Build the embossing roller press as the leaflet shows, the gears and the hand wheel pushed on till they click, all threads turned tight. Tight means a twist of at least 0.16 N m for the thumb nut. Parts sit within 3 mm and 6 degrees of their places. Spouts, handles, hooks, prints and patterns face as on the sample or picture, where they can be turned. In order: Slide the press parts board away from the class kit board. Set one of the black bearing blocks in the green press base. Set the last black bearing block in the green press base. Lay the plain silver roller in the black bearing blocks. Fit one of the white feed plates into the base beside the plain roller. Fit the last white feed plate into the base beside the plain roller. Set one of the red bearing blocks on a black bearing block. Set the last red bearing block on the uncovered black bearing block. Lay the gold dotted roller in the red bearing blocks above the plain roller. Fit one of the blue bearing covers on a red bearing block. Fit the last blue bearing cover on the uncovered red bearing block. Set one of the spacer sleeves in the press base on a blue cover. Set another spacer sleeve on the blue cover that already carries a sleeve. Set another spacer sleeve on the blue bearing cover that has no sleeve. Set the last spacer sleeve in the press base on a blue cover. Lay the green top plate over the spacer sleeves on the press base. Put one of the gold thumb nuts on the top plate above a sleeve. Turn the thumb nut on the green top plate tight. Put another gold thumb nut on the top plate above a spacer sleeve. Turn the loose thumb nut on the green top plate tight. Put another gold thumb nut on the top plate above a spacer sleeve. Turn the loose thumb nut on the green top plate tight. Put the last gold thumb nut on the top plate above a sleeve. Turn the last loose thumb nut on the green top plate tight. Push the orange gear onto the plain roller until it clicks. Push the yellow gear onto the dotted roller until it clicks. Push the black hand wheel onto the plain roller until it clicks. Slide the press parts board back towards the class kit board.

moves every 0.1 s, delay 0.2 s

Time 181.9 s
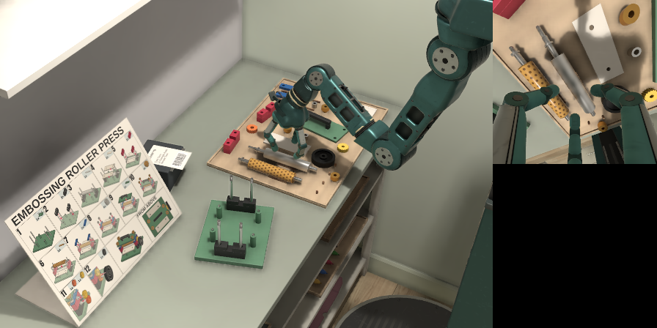C540 R532804628500600500600500504058t500463653i532519652m468519653e596772588

hold
hold
hold
hold
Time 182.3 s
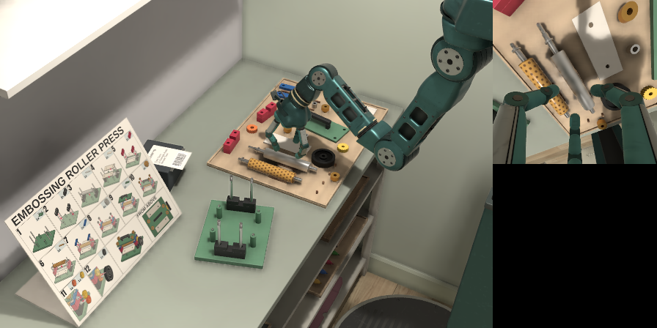C540 R534803627499600500600501504058t500463653i532519652m468519653e596772587

hold
hold
hold
R495509501
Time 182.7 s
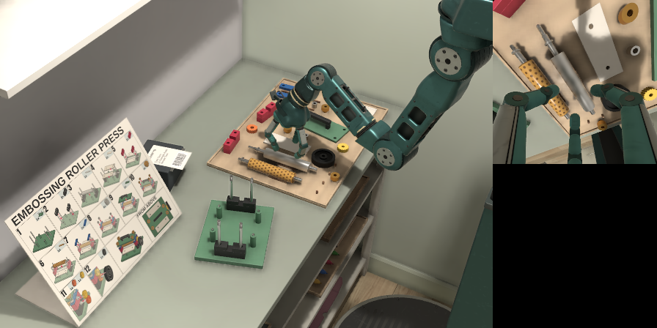C540 R534803628499600500600501504058t500463653i532519652m468519653e596772587

R493517501
R495521500
R498522500
R499521500500500500500
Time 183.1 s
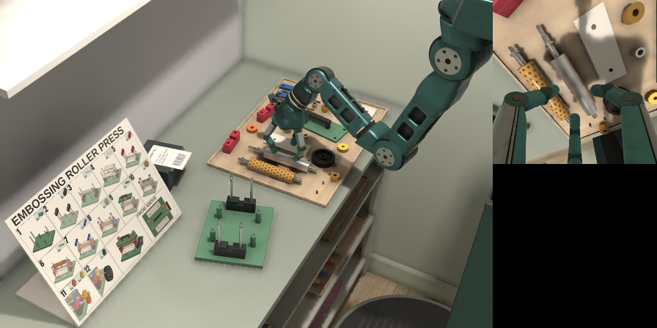C540 R532807628500600500600500504058t500463653i532519652m468519653e596772587

R500518500
R500511500
hold
hold
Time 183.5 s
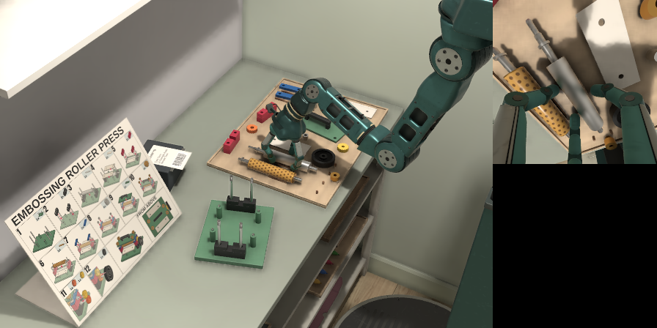C540 R531815628500600500600500504058t500463653i532519652m468519653e597772586

Rt500503500i498499500m503498500
Rt500509500i493496500m508495500
Rt500509500i492496500
Rt500504499i494497499m506496498
Rt500509497i488493496m512493495
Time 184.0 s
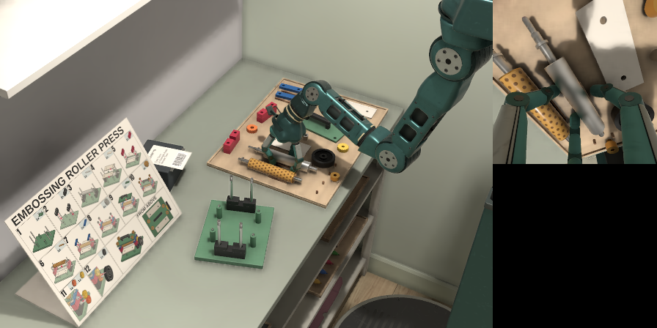C540 R531816628500600500600500504052t500466653i530518652m470517653e598772586

Rt500514495i483490493m518490492
Ri483490493
hold
hold
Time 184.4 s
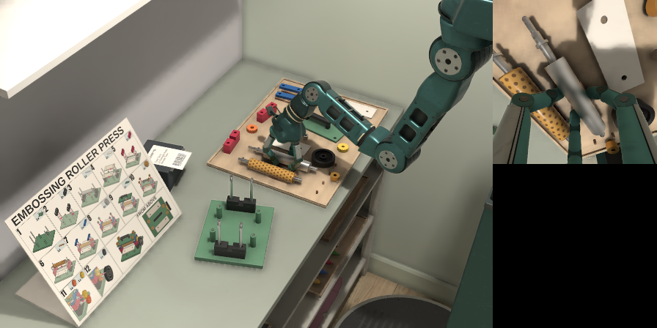C540 R531816628500600500600500504039t500473652i525515652m477513651e598772586

R500497500
R500493500
R500489500t500505498i485491494m508495497
R500486500t500506498i483490493m510494496
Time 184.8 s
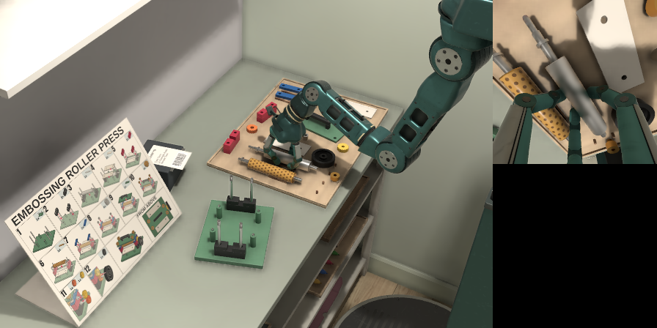C540 R531816628500600500600500504033t500477651i526515653m481511650e598772586

R500484500t500507497i482490492m510494495
R500484500
R500490500
hold
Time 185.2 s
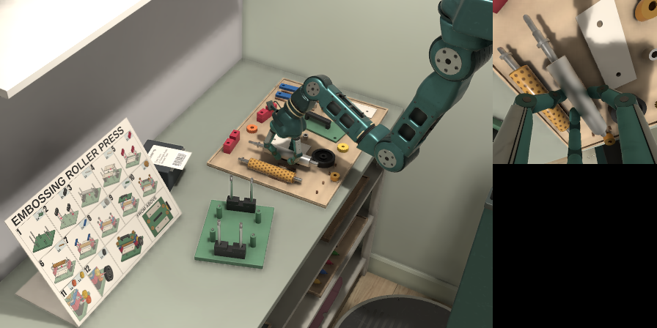C540 R531811628500600500600500504033t500478650i526515653m482511650e597772586

R500499500
hold
R500496500
R499485501
R497470502501499500500
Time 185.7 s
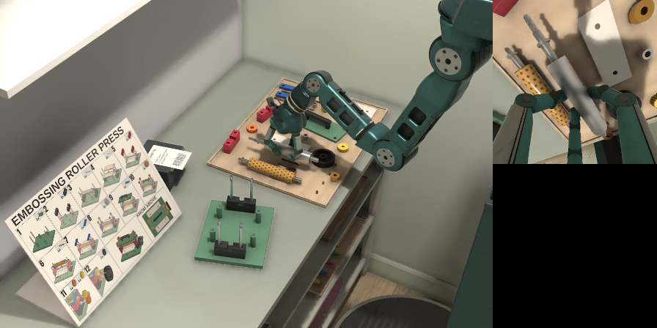C540 R531809628500600500600500504032t500478650i527515653m482510650e596772587

R492457506503496501500
R488449510507492501500
R485447514514486499500
R484450517520481498500
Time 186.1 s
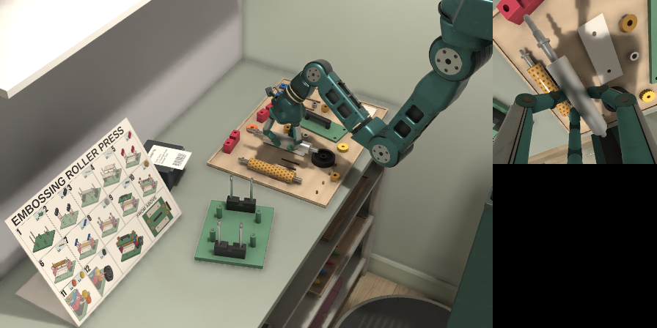C540 R530801628500600501600500505032t500478650i527515653m482510650e593770590

R483457518523478497500
R483463517523476496500
R481468514523475495500
R479471512524475495500
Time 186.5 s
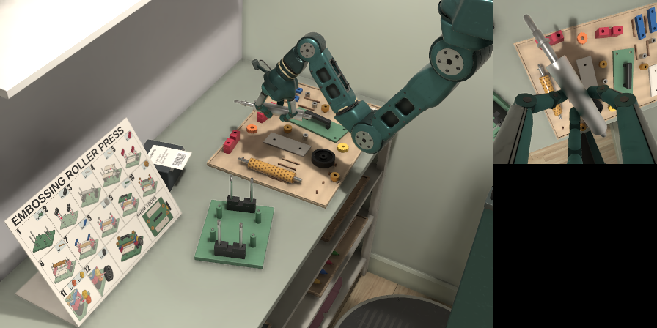C540 R524780635497597523596496526032t500478650i527515653m482510650e582764596

R478474509524476494500
R477474506523475494500
R475475503522474494500
R474476500522474494500
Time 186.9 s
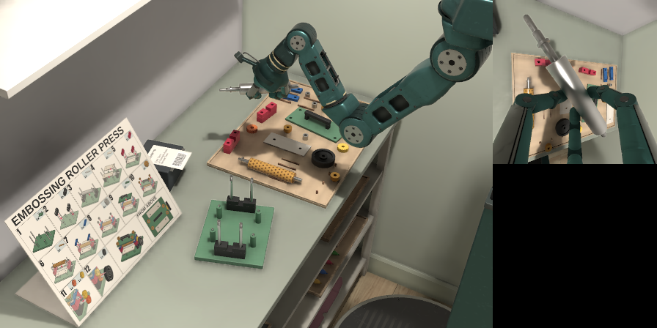C540 R514765642488582555578473556032t500478650i527515653m482510650e574760596

R473478497522474493500
R472479494522474492500
R471480490521474492500
R471481487521474492500
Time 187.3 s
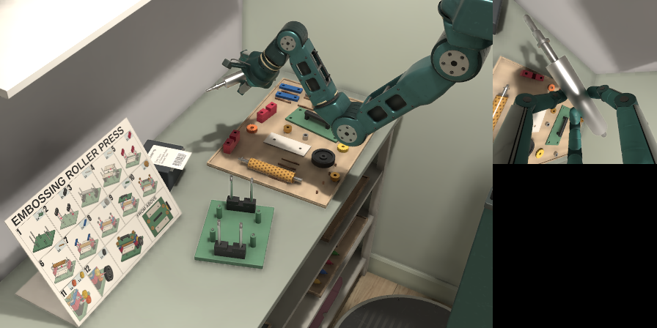C540 R503755643471563571551447568032t500478650i527515653m482510650e569757593

R471483484520474492500
R472486481520473491500
R473488478520473491500
R474490475520473490500
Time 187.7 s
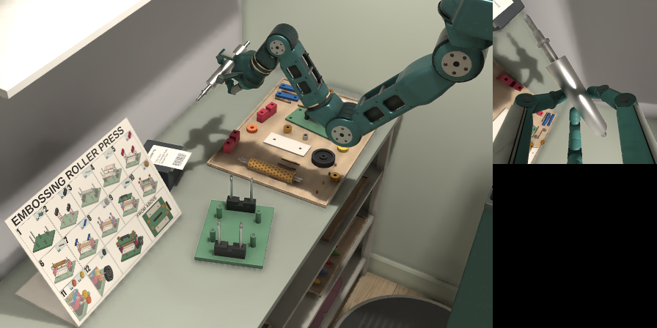C540 R490747638449546573518423561032t500478650i527515653m482510650e564755590

R475492472519473490500
R476494470519473489500
R478497468519474489500
R480499466519473488500
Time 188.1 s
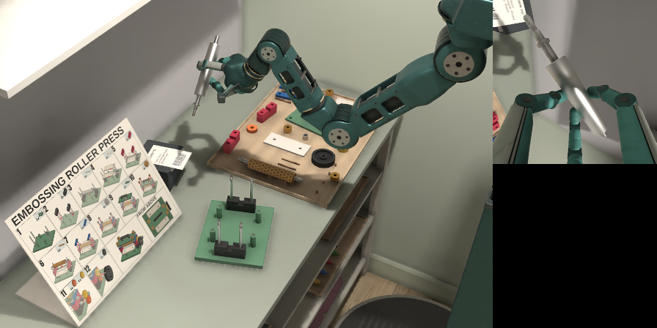C540 R478743627428535560487408537032t500478650i527515653m482510650e561754586

R483501465518473488500
R486503465517473488500
R488506464517473487500
R490508463517473487500
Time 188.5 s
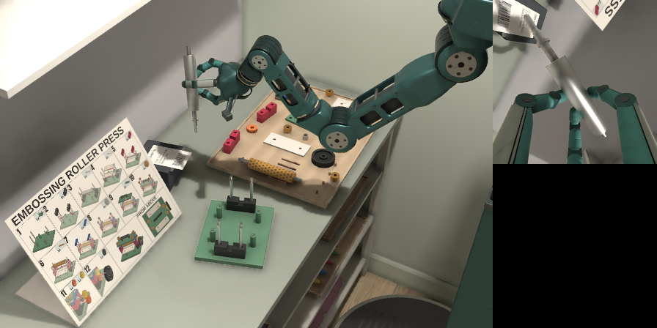C540 R469743612414534539463407501032t500479650i527515653m482510650e559753581

R494510464517474486500
R497511464517474486500
R500513465517473486500
R503514466516473485500
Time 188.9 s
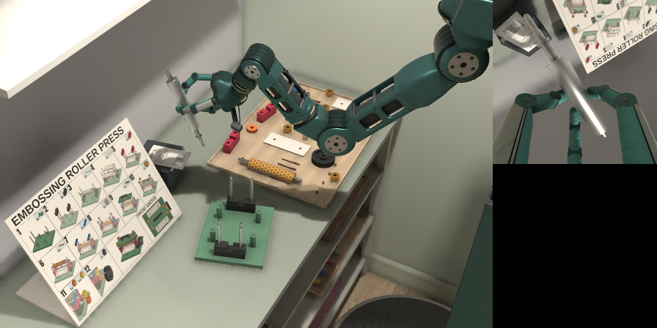C540 R465746597411544514454419463031t500479650i527515653m483510650e557751576

R507515468516474484500
R509516469516474484500
R512517471515474484500
R514517474515475483500
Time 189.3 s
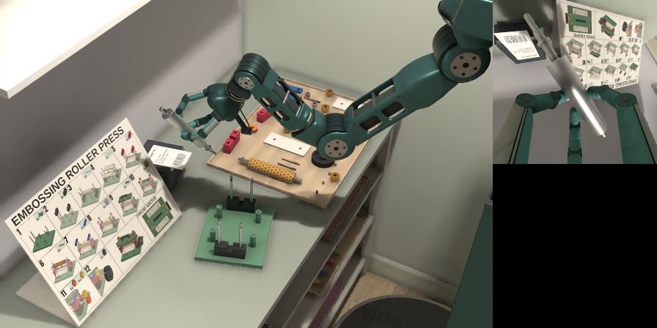C540 R467753582421561494460442429031t500479650i527515653m483510649e555750571

R517517476515475483500
R519518478515474482500
R521518481515475481500
R522517483514475481500
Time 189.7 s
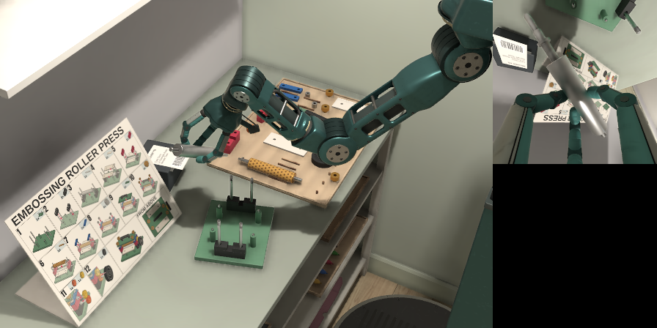C540 R473761570442580485481469407031t500479650i527516653m483510649e555750566

R524518485514476480500
R525519488513477480500
R525520491512479482500
R523522494509483484500
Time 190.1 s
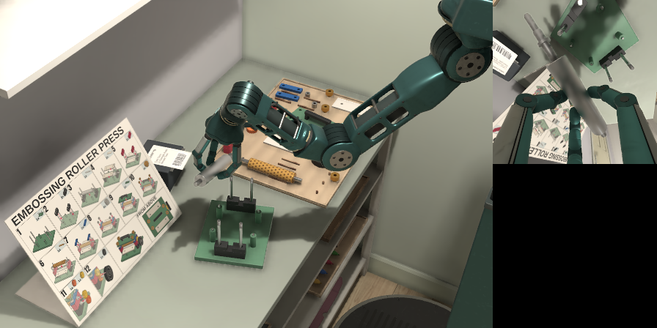C540 R483770563472595489511491401031t500479650i527516653m483510649e555750560

R518523496506489487500
R513521498503494492500
R507513499501498496500
hold
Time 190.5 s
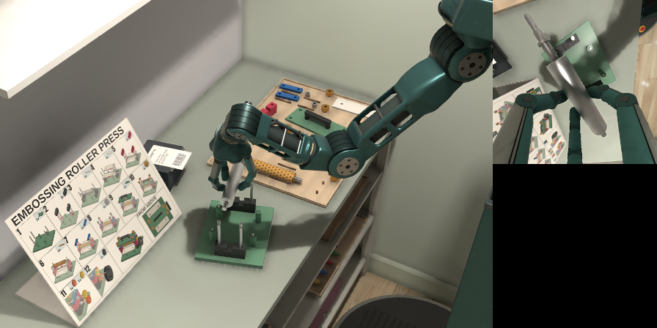C540 R493779561497600499534500406031t500479650i527516653m483510649e558752557

hold
R501498500
hold
hold
R498511500498500501500
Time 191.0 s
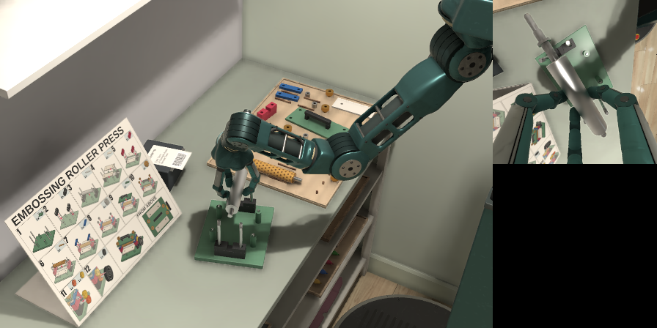C540 R495783561500600500535500406031t500479650i527516653m483510649e559753557

R497524500495500501500
R499536500
R500538500
R500535500
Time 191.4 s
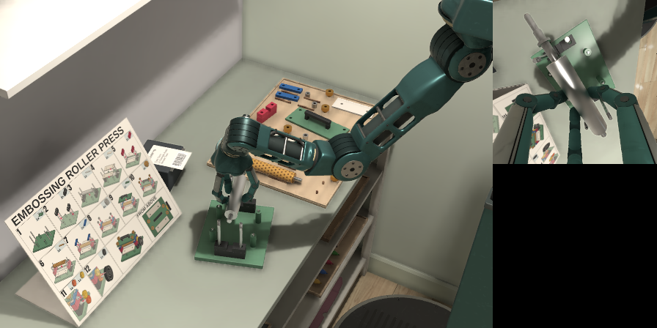C540 R494788560499600497536497407031t500479650i527516653m483510649e561755558

R500527499
R500514500
R501504500
hold
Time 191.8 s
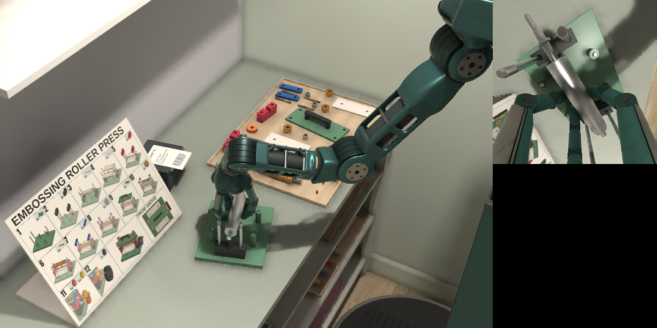C540 R494802560500600495535496407031t500479650i527516653m483510649e564757559

hold
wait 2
R500500500
R500502501
R499504501499499500500
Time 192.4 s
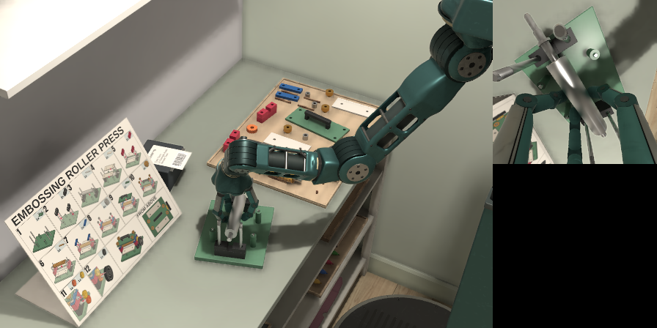C540 R494804560499600495535496407031t500479650i527516653m483510649e565758559

R500505501
R500504501500500500500
R501502503
R501500504
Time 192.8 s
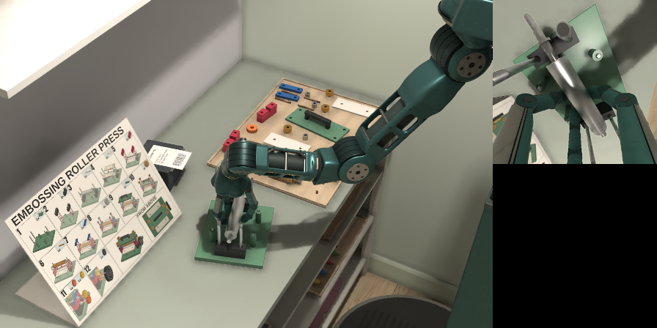C540 R494806561499600494536495407031t500479650i527516653m483510649e565758560

R501499504
R500500502502500500500
R500501501505500499500
R500503501506500499500
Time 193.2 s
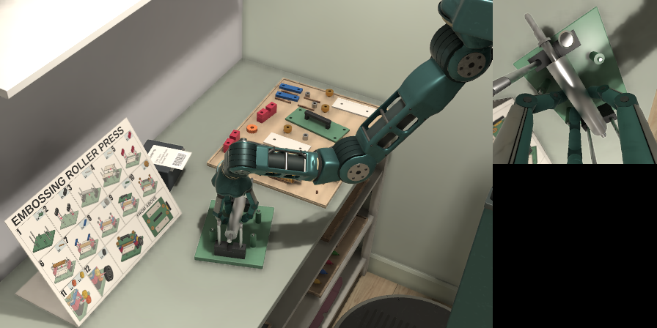C540 R494806562499600495536495407031t500480650i527516653m483510649e565758560

R500503500
R500504499502500500500
R500504499
R500504498
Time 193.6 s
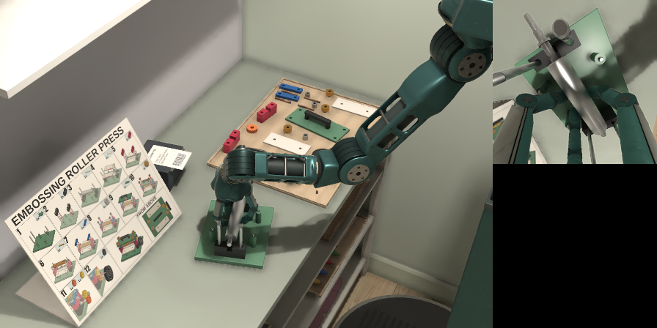C540 R494808561500600501536501407031t500480650i527516653m483510649e565758558

R500504498
R500504499
R501504500
R501503500
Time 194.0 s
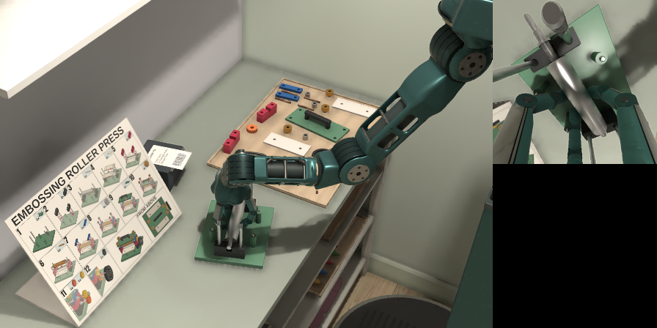C540 R494810561500600502536502407031t500480650i527516653m483510649e565758558

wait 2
R500499500
hold
R500500500t500504498i482490492m508495496
Rt500498500i489494495m501499499
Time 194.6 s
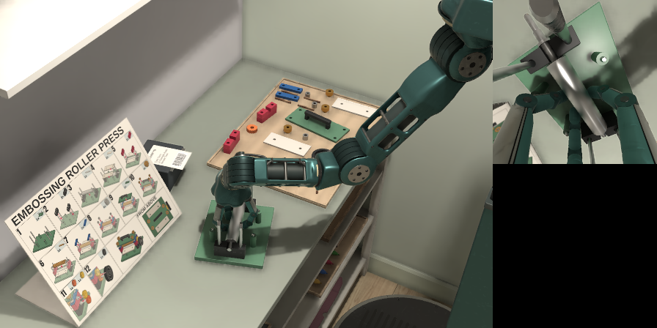C540 R494812561500600502536501407031t500480650i527516653m483510649e565758558

Rt500490502i498499499m492505502
Rt500486503i503502500m487507503
Rt500487503m487508503
Rt500493501i503502500
Rt500498500i501501500m497502501
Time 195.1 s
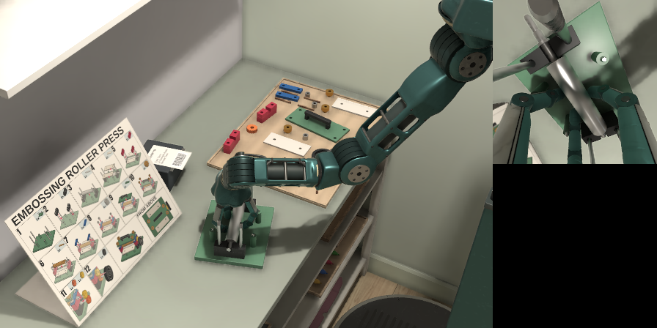C540 R494812561500600502536501407042t500471651i528516653m477513651e565758558

Rt500501500
Rt500501500m498501500
hold
hold
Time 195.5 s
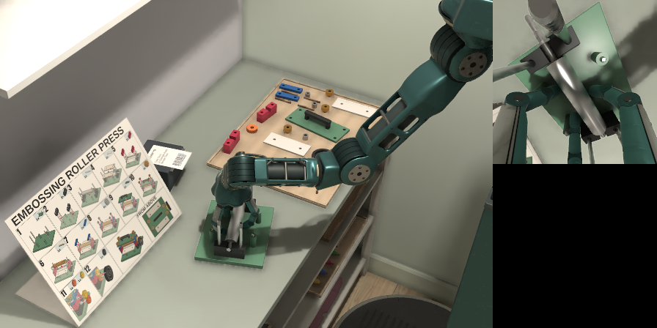C540 R494812561500600502536501407053t500465653i530518653m470517653e565758558

R500485500
R500470500
R499460500
R500459500m501500500
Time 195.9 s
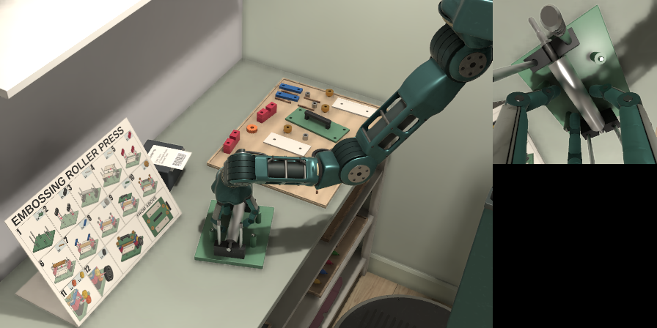C540 R494810561500600502536501407053t500465653i530518653m470517652e565758558

R500457500
R500458502t500497500i502501500m498501500
R499462514500505500500t500491500i507504500m493504500
R498468529499510501500t500491500i508505500m492505500
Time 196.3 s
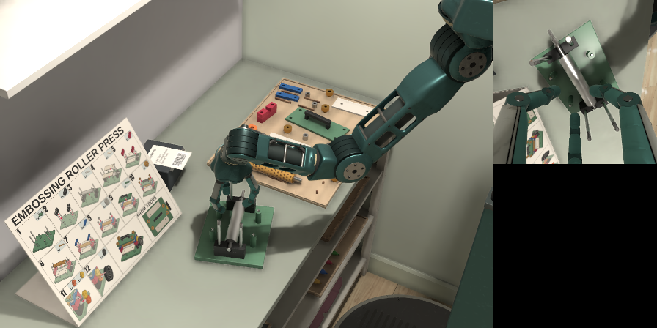C540 R494790561500600501536502407053t500465653i530518653m470518652e562755557

R498479546499516502500
R499490558499521504500
R503497564499523504500
R506500564499523504500
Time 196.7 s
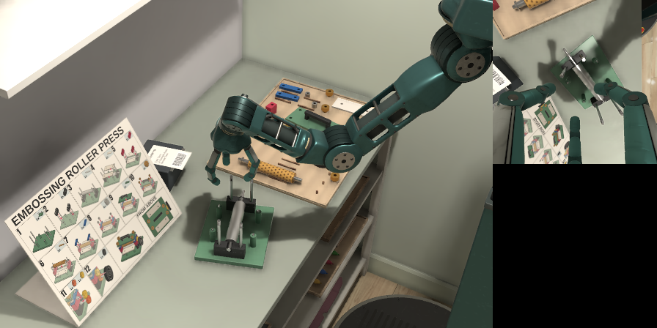C540 R493779575497600501519501402071t500456653i538522653m462522652e557752562

R510502563500522504500
R513504562500522504500
R516505561500522504500
R519505560501522504500
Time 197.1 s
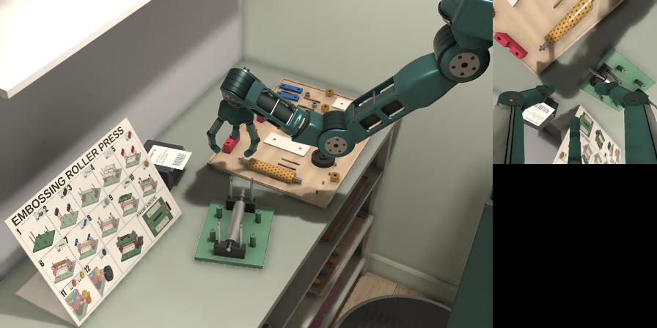C540 R495779602491600501486500401072t500456653i538522653m462522652e556751575

R523506558501522504500
R527508557501522504500
R530512555501523503500
R533515551500523502500
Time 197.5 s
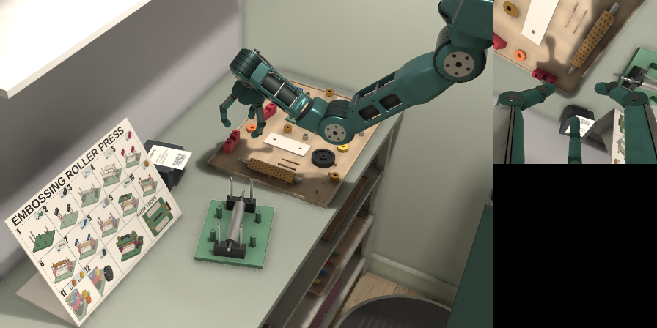C540 R502781624487599504459498409072t500456653i538522653m462522652e559752588

R537520546499523501500
R538525540499522501500
R535530528498519500500
R529531515497516499500
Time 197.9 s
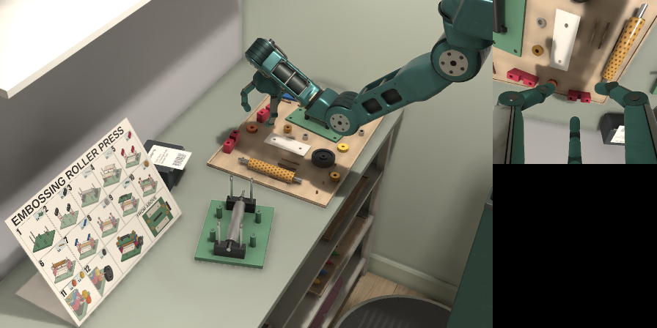C540 R517789648485599508429495430072t500456653i538522653m462522652e565753598

R521529504496511498500
R513524497497507497500
R506514496498503498500
R502505498
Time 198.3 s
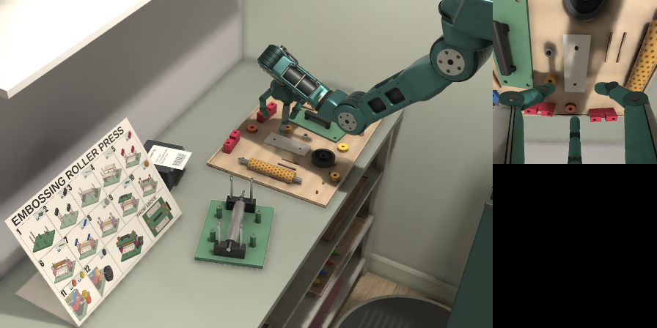C540 R528801654488599506416494446072t500456653i538522653m462522652e572756602

hold
hold
R500509500500501500500
R500518500
R500523500
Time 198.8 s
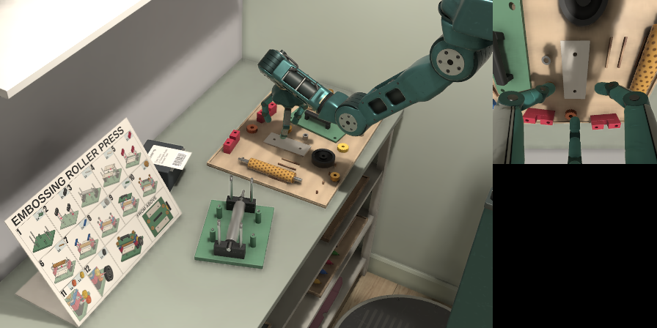C540 R529803653490599505415494448072t500456653i538522653m462522652e572756602

R500522500
R500520500
R500517500
R500509500
